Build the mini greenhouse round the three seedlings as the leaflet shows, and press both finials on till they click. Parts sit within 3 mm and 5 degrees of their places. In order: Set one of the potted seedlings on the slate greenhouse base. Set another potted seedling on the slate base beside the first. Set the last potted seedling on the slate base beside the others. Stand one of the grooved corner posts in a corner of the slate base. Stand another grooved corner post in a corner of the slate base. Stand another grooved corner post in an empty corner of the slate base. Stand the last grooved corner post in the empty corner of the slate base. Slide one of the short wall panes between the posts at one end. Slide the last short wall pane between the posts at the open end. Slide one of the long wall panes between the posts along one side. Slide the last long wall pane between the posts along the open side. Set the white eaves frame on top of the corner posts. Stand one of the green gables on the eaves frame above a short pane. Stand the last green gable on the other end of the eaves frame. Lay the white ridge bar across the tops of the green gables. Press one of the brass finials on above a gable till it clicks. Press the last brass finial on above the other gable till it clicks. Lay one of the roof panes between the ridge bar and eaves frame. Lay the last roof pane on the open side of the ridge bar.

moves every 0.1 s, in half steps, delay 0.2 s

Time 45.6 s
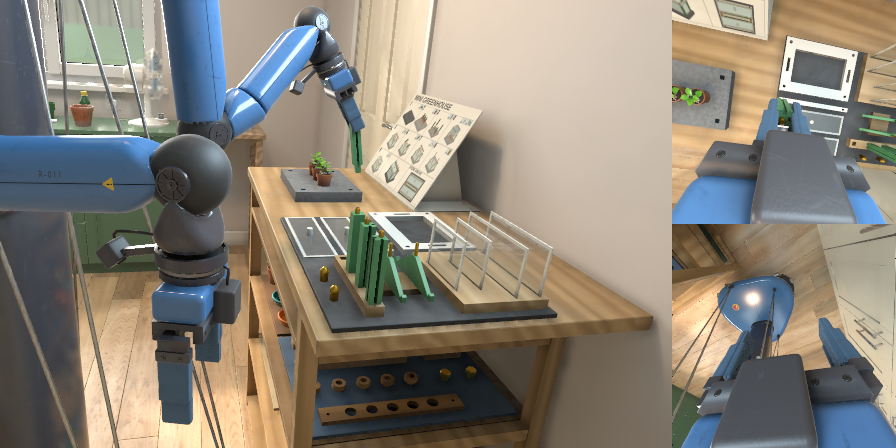C519 R470590366500600500495500400094e392531380 L515543544548587513526500403019e446541489

L464496602
L461500599500500503500
L457502598
L452504597499500504500
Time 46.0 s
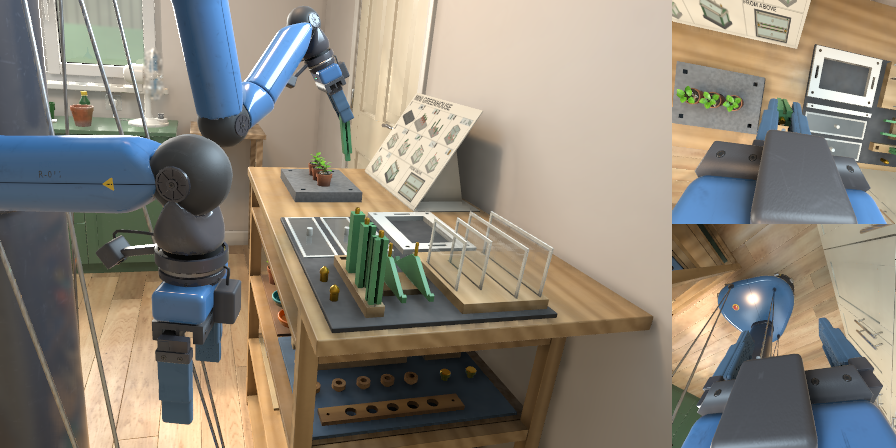C519 R470590366500600500495500400094e392531380 L508542567548587512526500403019e450539502

L449508594500500506500
L447510594500500506500
L445510593499500504500
L444512591499498504500
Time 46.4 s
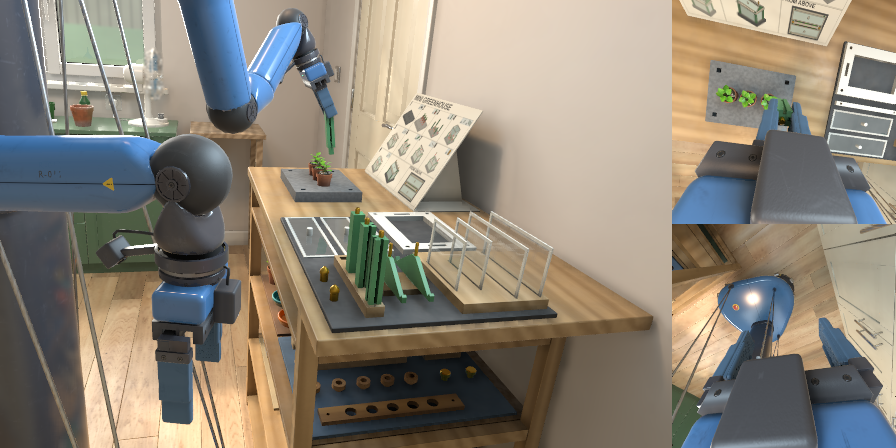C519 R470590366500600500495500400094e392531380 L497544588545589511525500403019e450534517

L443514589500498506500
L442514587499500507500
L443514583499500507500
L447514576500498506500
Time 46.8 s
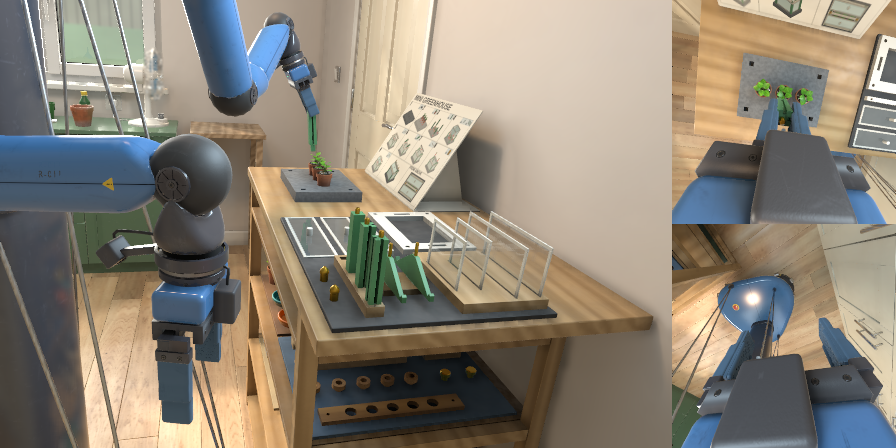C519 R470590366500600500495500400094e392531380 L485547609542590510525499403019e448526531

L458520559500500506500
L469528542500500506500
L482546524499500507500
L491558511499500510500
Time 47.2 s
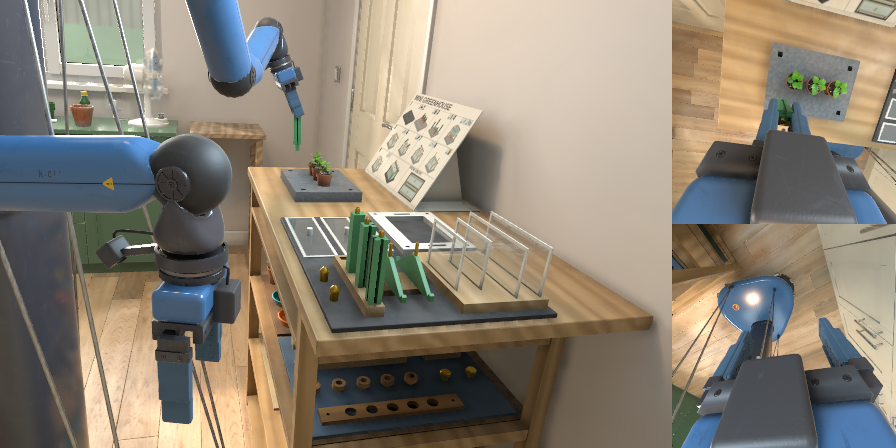C519 R470590366500600500495500400094e392531380 L476552622538592509525499403019e445519540

L497552503
L500536500499498504500
L501520498
L500508500
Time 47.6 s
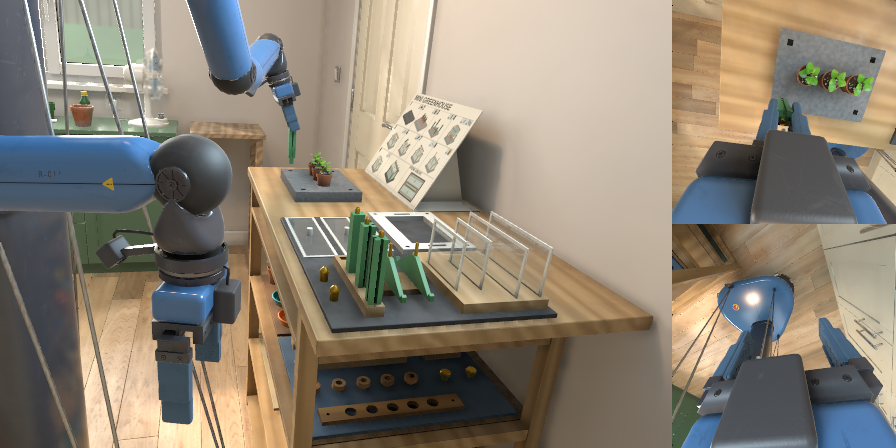C519 R470590366500600500495500400094e392531380 L474563624534594508525500403019e446519541

hold
L498500499
hold
hold
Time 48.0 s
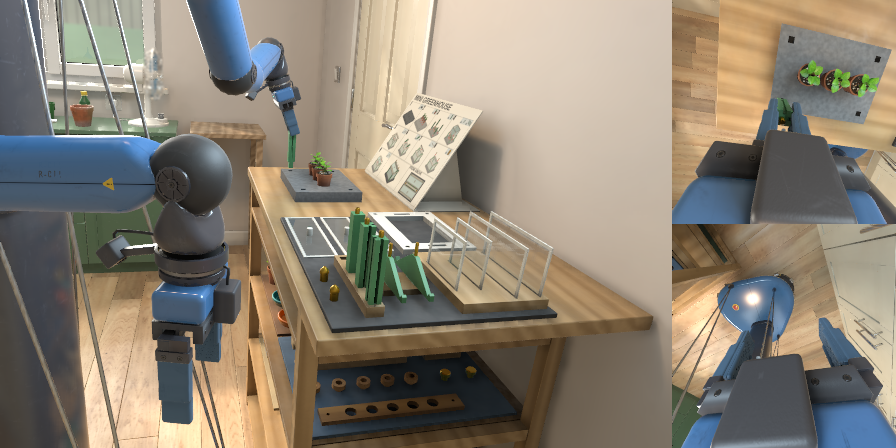C519 R470590366500600500495500400094e392531380 L474564624533594508526500403019e446519540

hold
L500500500
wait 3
L500500500
L500506500501500498500
L498510499
L498510499
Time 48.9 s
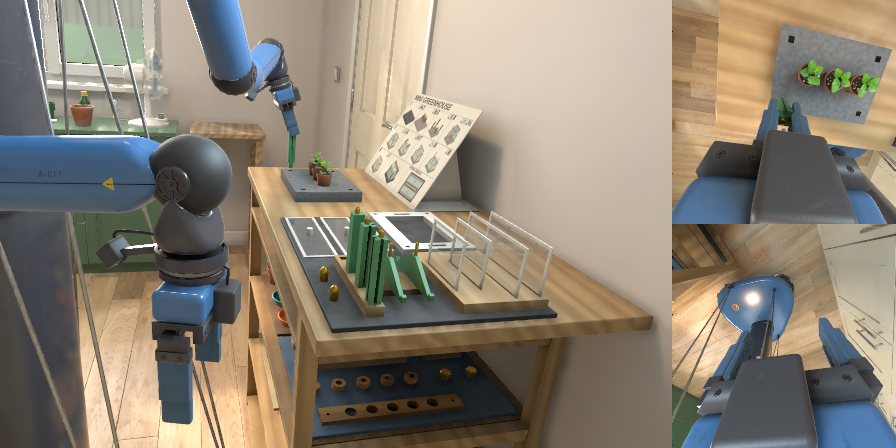C519 R470590366500600500495500400094e392531380 L474565624534594509526500403019e446519540

L500508500
L500510500
L500510500
L500510500
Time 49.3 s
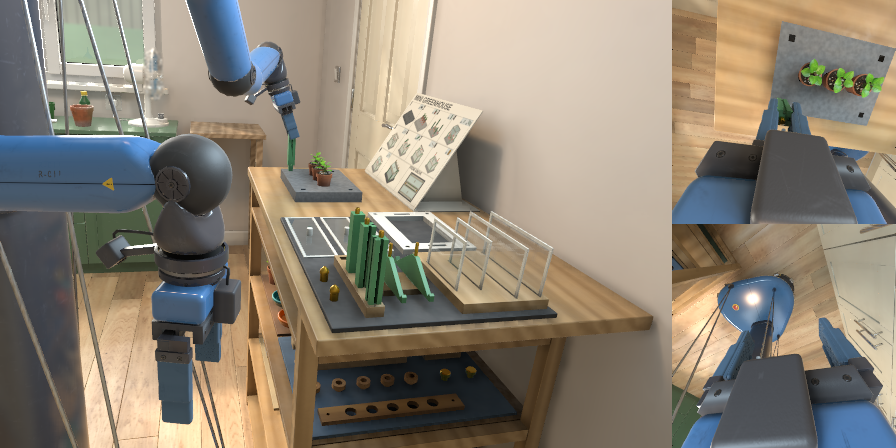C519 R470590366500600500495500400094e392531380 L474567624534594509526500403019e446520540

L500510500
L500510500
L500510500
L500510500
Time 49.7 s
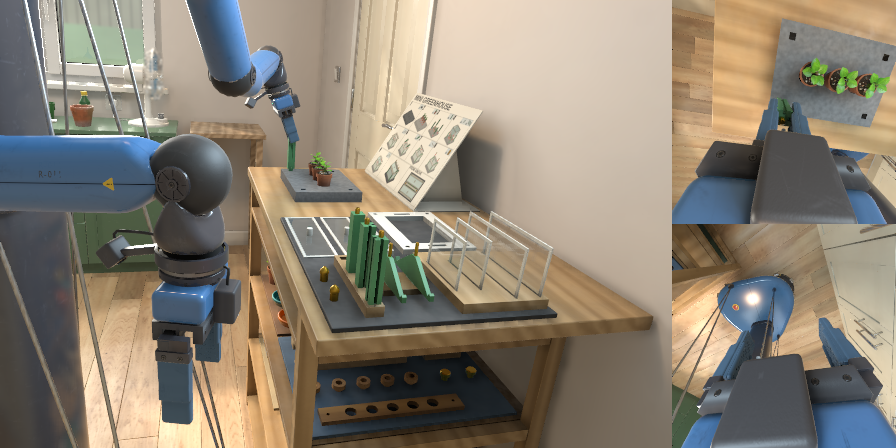C519 R470590366500600500495500400094e392531380 L474570624534594509526500403019e446520540

L500506500
hold
L498500499
hold
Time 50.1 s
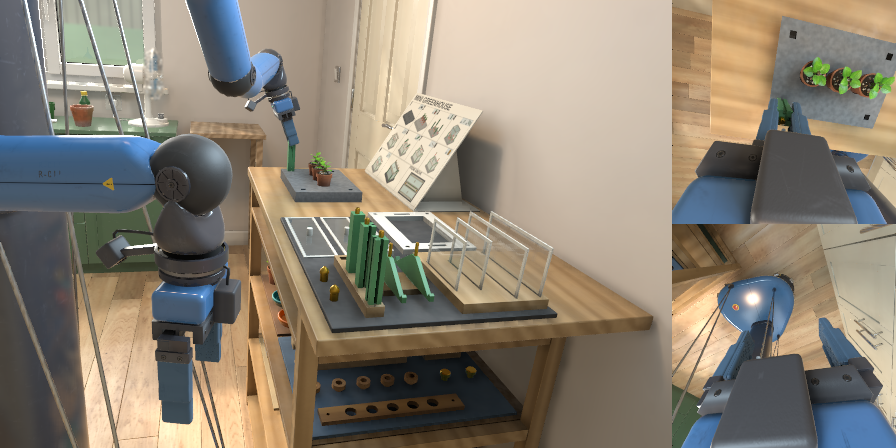C519 R470590366500600500495500400094e392531380 L474571624534594509526500403019e446520540

hold
L500500500
L500500500500500500515
hold
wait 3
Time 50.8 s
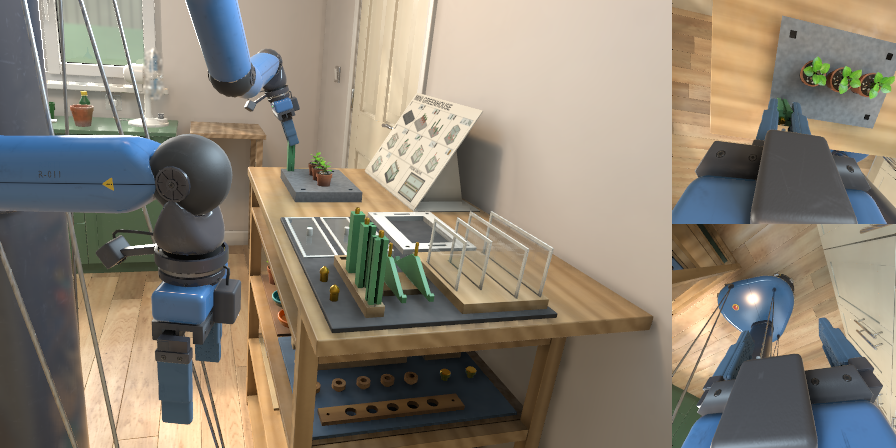C519 R470590366500600500495500400094e392531380 L474571624534594509526500403023e446520539

hold
hold
hold
hold
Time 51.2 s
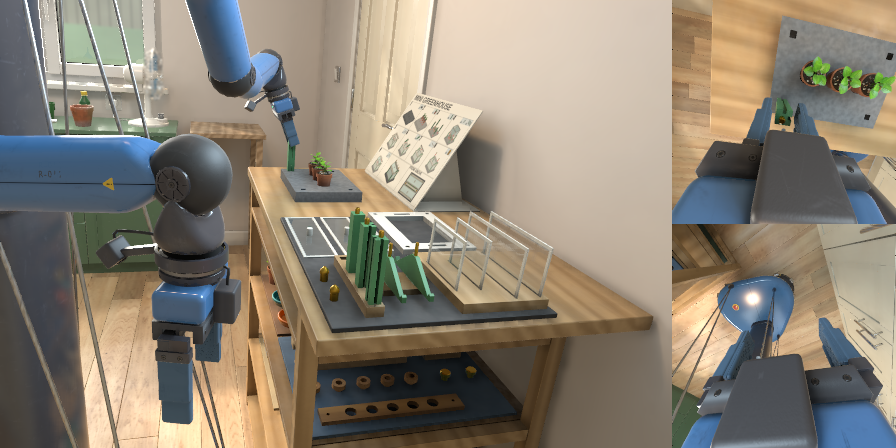C519 R470590366500600500495500400094e392531380 L474571624534594509526500403034e446520539

hold
hold
L498488499
L496474499
L493460499
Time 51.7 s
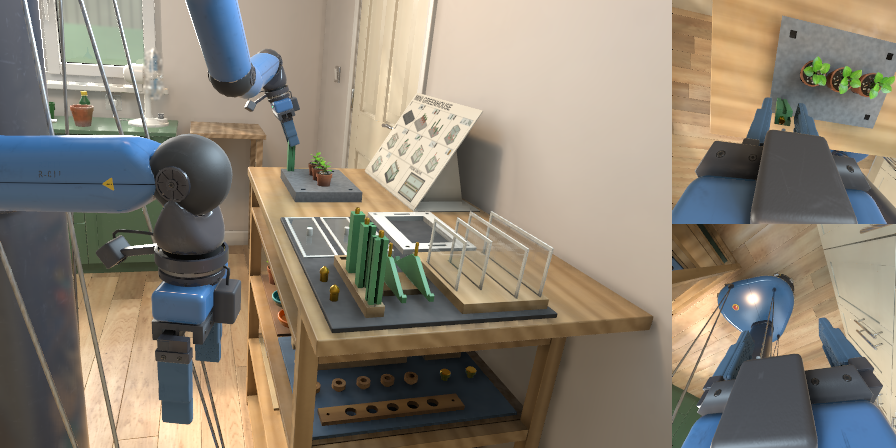C519 R470590366500600500495500400094e392531380 L474571624534594509526500403034e446520539

L493452496
L498442493
L506438490
L517452478
